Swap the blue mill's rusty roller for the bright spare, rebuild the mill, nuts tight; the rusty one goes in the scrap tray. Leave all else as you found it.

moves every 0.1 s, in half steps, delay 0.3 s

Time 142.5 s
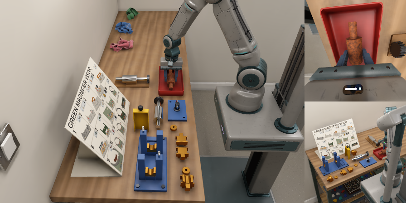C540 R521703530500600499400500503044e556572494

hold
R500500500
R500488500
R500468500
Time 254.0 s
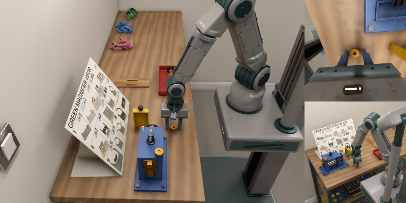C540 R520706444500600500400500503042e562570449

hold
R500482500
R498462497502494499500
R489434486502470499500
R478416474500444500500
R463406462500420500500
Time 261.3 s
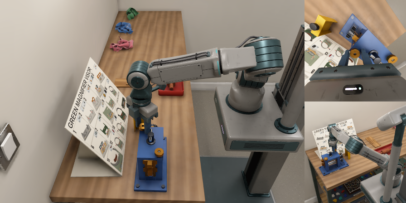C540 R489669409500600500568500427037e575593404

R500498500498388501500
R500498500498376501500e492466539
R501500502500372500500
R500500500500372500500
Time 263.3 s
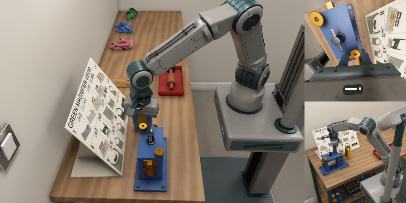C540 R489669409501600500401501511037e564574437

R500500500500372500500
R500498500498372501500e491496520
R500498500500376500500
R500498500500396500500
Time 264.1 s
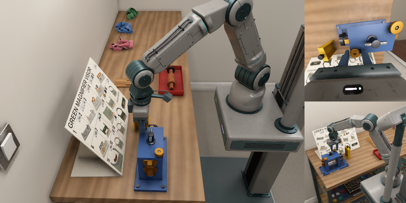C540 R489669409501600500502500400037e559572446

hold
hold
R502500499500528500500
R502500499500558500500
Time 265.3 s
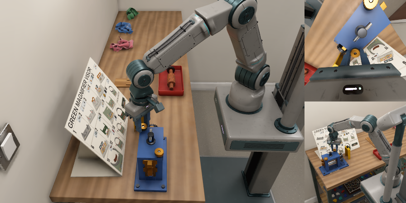C540 R489669409500600500423500436029e562573442

R501500497500628500500e512508471
R501500497500628500500
R499500498500628500500
R499500498499628498500e513514465
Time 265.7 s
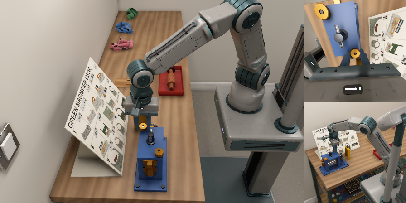C540 R489669409500600500400500507029e564573437

R499500498500628500500
R499500498500628500500
R499502498500626500500
R499502498500628500500e513518461
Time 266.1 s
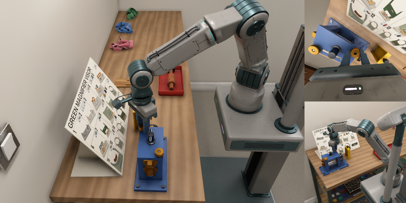C540 R489669409500600500442500581029e567575431

R499502498500628500500
R499502498500628500500
R499502498500628500500e513528458
R499502498500628500500
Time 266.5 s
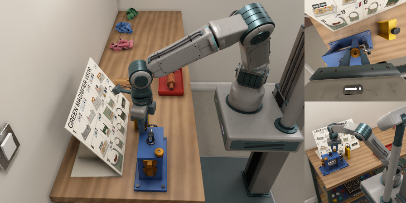C540 R489669409500600500536500593029e570578424

R499502498500628500500
R500502500499626498500e510534456
R500502500500626500500
R500502500500624500500
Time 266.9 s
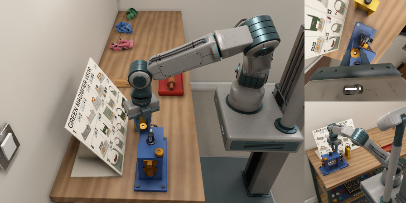C540 R489669409500600500595500532029e572583416

R502502499499606498500
R502502499501582497510
R502502499499546498508
R502502499500518500500
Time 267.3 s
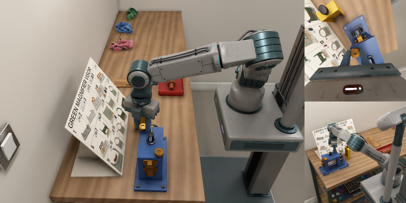C540 R489669409500600500586500449029e574590408

hold
R499500503500496500500
R498500501500472500500e498496504
R499500503500444500500
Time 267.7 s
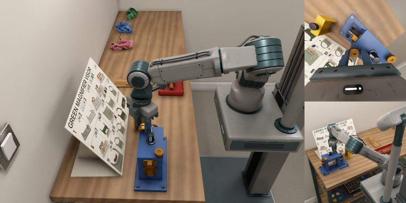C540 R489669409500600500568500427037e575593405

R500498500500412500500
R500498500500388500500
R500498500500374500500e492466539
R501500502500372500500
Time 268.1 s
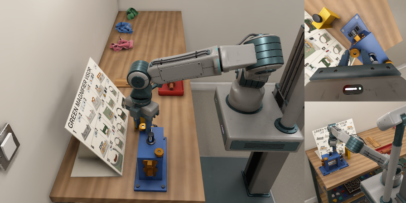C540 R489669409500600500584500446037e575592406

R500500500500372500500
R499500503498374501500e488472541
R499498503498374501500
R500500500500372500500
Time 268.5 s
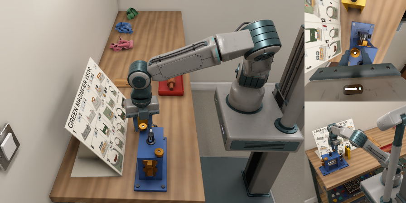C540 R489669409500600500596499528037e573585413

R500498500500372500500
R500500500500372500500e487482535
R500500500500372500500
R500500500500372500500
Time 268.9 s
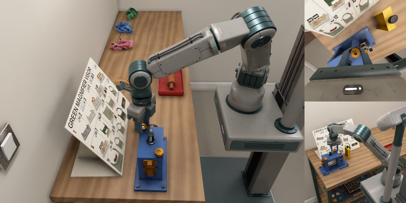C540 R489669409500600500540500592037e570580422

R500500500500374500500
R501498502498374501500e491488530
R500500500498372501500
R500500500500372500500
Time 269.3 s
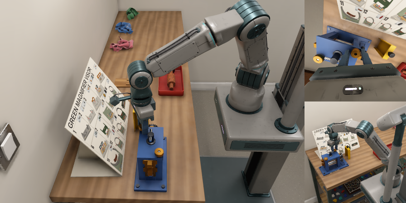C540 R489669409501600500454500589037e567576429

R498500501500372500500
R500498500500372500500
R500498500500372500500e491494523
R501500502500374500500
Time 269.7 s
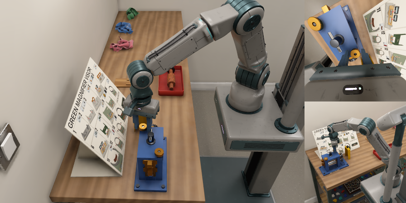C540 R489669409500600500405500532037e565574435

R500502500498374501500
R501500502498372501500
R501498502500372500500
R500498500500376500500e490500518
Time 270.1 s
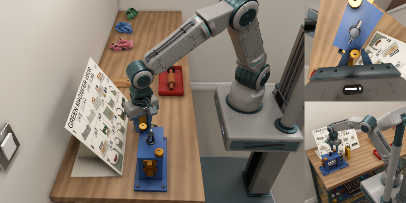C540 R489669409501600500421501439037e562573440

R499500498500394500500
R500500500500420500463
R501500502500454500500
hold
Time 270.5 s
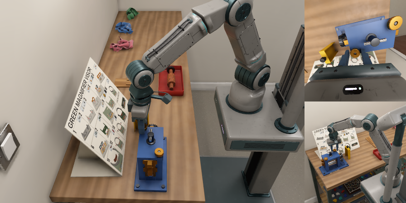C540 R489669409501600500495500400037e560572445

hold
hold
hold
R500500500500528500500
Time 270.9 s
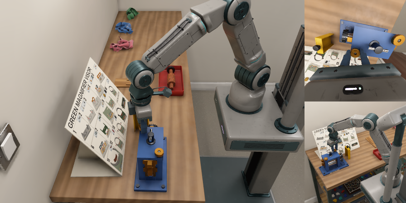C540 R489669409501600500523500403029e559572447

R500500500500558500500
R500500500500590500500
R500500500500612500500
R500500500500624500500e516502473
R502500499500628500500
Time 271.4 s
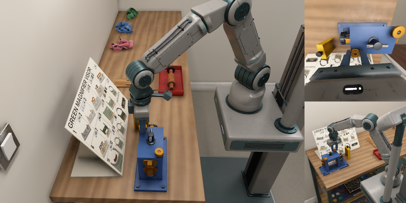C540 R489669409501600500498500400029e559572446

R502500499500628500500
R502500499500628500500
R499500498500628500500e514506470
R499500498500628500500
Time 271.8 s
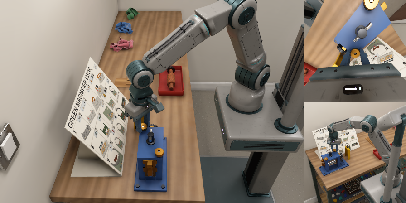C540 R489669409501600500431501427029e562573442

R499500498500628500500
R499500498500628500500
R499500498500626500500e514510467
R499500498500626500500
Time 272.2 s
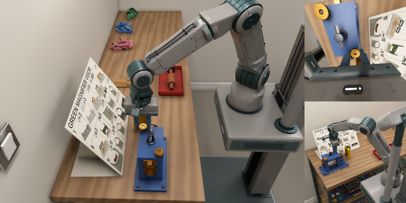C540 R489669409500600500400500507029e564574436

R499500498500628500500
R499500498500628500500
R499500498500628500500e513518461
R499500498499628498500
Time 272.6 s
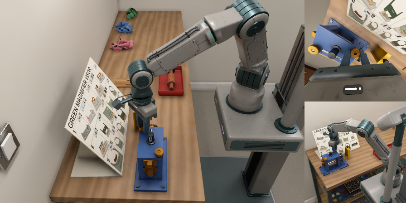C540 R489669409500600500451500587029e567575431

R499500498499628498500
R499500498499628498500e512524459
R499502498500628500500
R499502498500628500500
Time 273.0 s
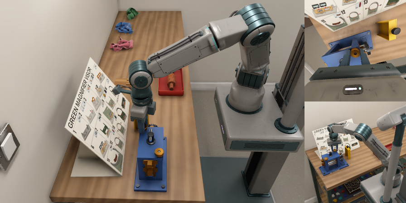C540 R489669409500600500525500597029e570578424

R499502498502626499500
R500502500502626499500e511536455
R500502500502628499500
R502502499501624497500
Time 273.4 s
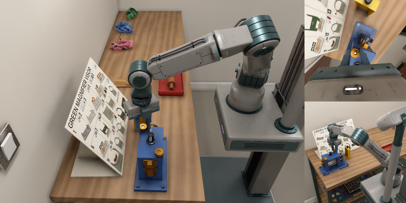C540 R489669409500600500595500532029e572583416

R502502499499606498500
R502502499499580498510e503528472
R502502499499546498508
hold
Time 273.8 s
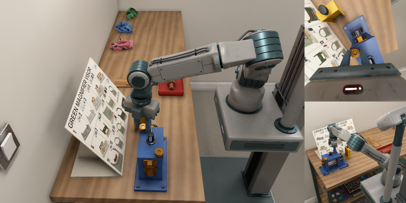C540 R489669409500600500586500449029e574590408

R499500503500504500500
R499500503500496500500
R500500500500474500500
R500500500500444500500
